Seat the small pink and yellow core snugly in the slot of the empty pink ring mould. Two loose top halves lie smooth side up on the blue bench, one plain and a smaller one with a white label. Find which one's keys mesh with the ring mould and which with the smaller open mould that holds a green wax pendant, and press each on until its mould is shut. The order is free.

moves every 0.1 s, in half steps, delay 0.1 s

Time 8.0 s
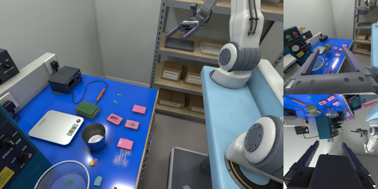C544 R543561414435518426570475432080e589490418 L512561261463523590593513535080e555487242

hold
R491506486504500501500
R478518464511500504500
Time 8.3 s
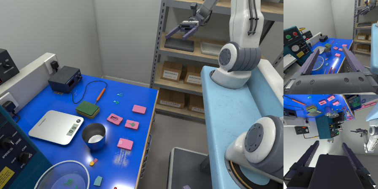C544 R543561413435519426570476432080e589490418 L512561261463523590593513535080e555487242

R462532437522498507500
R451544416533496509500
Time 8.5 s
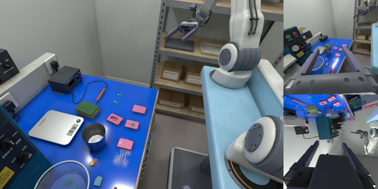C544 R541563410435520427570479432080e589489417 L512561261463523590593513535080e555487242

R450548409539490508500
R452546410542484507497
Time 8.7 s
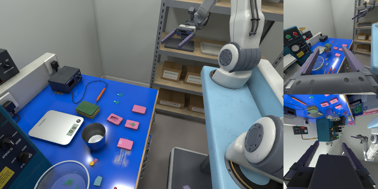C544 R537566405435524428571485431080e586487414 L512561261463523590593513535080e555487242

R456544419543478509500
R462540426541474510496
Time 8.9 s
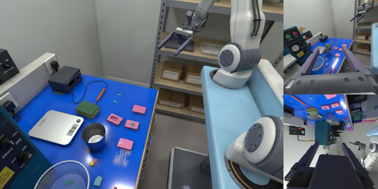C544 R532571395438533429575498434077e583485409 L512561261463523590593513535080e555487242

R465536432539474510500
R468534437537472510497
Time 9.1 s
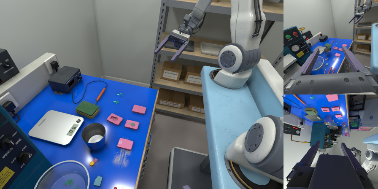C544 R529574389443540428580508440073e580484405 L512561261463523590593513535080e555487242

R471532441537470510500
R471530443536470513497
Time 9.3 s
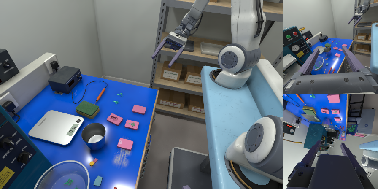C544 R526577383447546428584516448070e578483401 L512561261463523590593513535080e555487242

R472530445536468513500
R472530445534468513496
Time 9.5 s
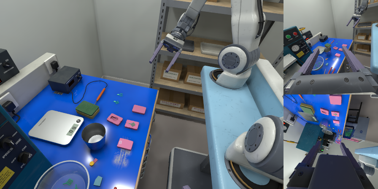C544 R524580379452551429588525458067e576482398 L512561261463523590593513535080e555487242

R472530447532468514500
R472528447532468516497
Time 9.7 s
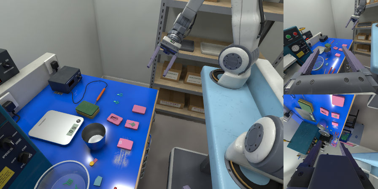C544 R521582374457557430590531470063e573481394 L512561261463523590593513535080e555487242

R473526449530466516500
R473526449530466516496
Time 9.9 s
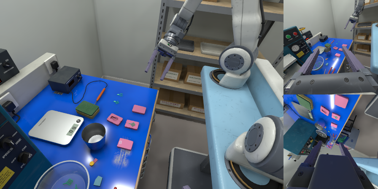C544 R519584370460560431591536479060e571481392 L512561261463523590593513535080e555487242

R473528449530466516500
R470528447529466518497
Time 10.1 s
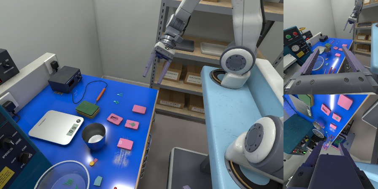C544 R517587365465565433590543495056e569481389 L512561261463523590593513535080e555487242

R470528447529466518500
R470526447529466518497
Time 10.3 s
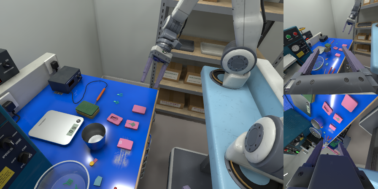C544 R514590360468569435588548508053e567481386 L512561261463523590593513535080e555487242

R470528447529466518500
R470528445527466519496
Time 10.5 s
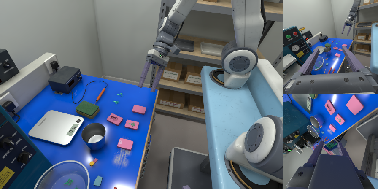C544 R511592356471573438583551521050e565482383 L512561261463523590593513535080e555487242

R468528446527466521500
R468528446527466521497
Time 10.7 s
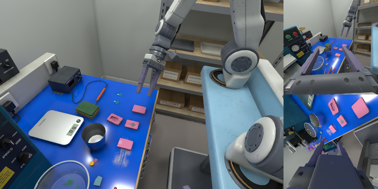C544 R509594351473576441578553533046e563482380 L512561261463523590593513535080e555487242

R465528444527466521500
R465530444527466521497
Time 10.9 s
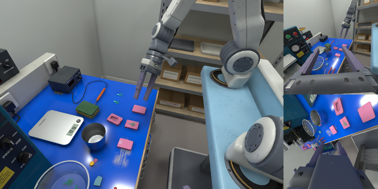C544 R506597346474579445570555545043e560483377 L512561261463523590593513535080e555487242

R465530442527466521500
R465530442527466523496
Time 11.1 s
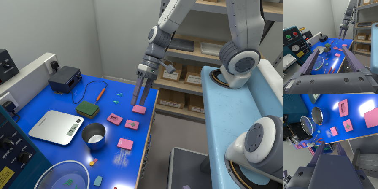C544 R503599342474582449562555556040e558484373 L512561261463523590593513535080e555487242

R463528441527466523500
R461530441527466523497
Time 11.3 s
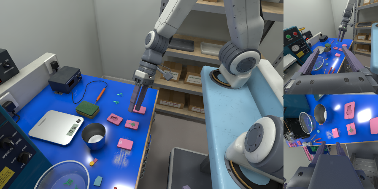C544 R501601338474584452555554564036e555485370 L512561261463523590593513535080e555487242

R460530439527468523500
R460530437527468523497
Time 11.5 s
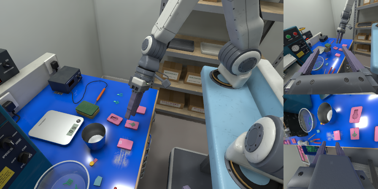C544 R497605332473586457542551576033e553487366 L512561261463523590593513535080e555487242

R459530435529470522500
R457530436530470524496
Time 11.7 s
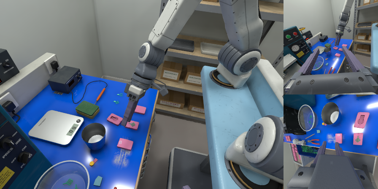C544 R493607326471588462531547583030e550489361 L512561261463523590593513535080e555487242

R455532434530470524500
R455532432530470524500
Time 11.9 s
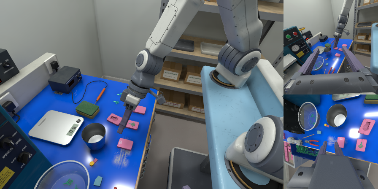C544 R490610321468589467520541589026e548491356 L512561261463523590593513535080e555487242

R450536429530472524500
R444542428529476522500
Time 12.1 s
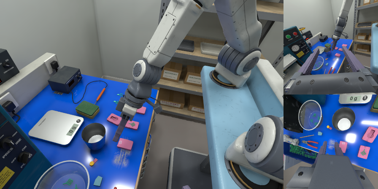C544 R486613315464589472509534594026e546494351 L512561261463523590593513535080e555487242

R444542439529478522500
R450538458529482520500
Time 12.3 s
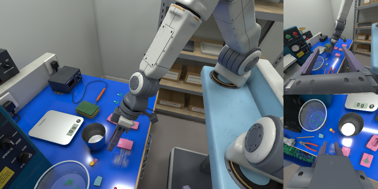C544 R481617309460589477501526597026e544499345 L512561261463523590593513535080e555487242

R454538475528486516500
R452544488528490514500
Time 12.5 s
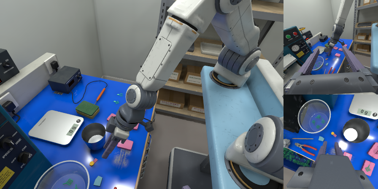C544 R478620306457588481495519598026e541503339 L512561261463523590593513535080e555487242

R452550494525492511500
R450552496521494510500
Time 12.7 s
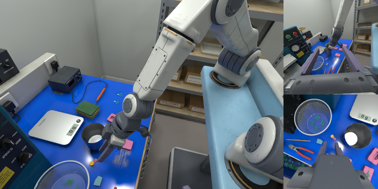C544 R473625304453588488491509599026e539508336 L512561261463523590593513535080e555487242

R453552498514496507500
R454552496
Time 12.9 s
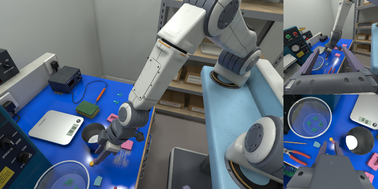C544 R469629304451587492489502599026e537513333 L512561261463523590593513535080e555487242

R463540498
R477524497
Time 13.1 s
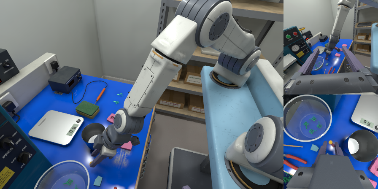C544 R465634304450587494488500599026e534518332 L512561261463523590593513535080e555487242

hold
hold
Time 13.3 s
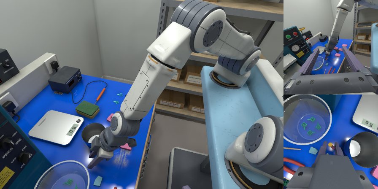C544 R463636304450587494488500599026e532521331 L512561261463523590593513535080e555487242

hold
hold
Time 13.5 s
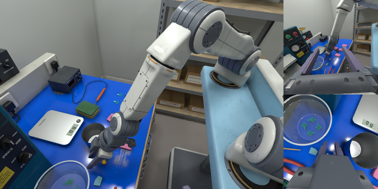C544 R463636304450586494488500599026e532522331 L512561261463523590593513535080e555487242

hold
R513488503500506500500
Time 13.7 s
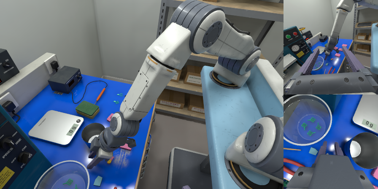C544 R463636304450586494488500599026e532522331 L512561261463523590593513535080e555487242

R524478505500512498500
R534474505500520498500
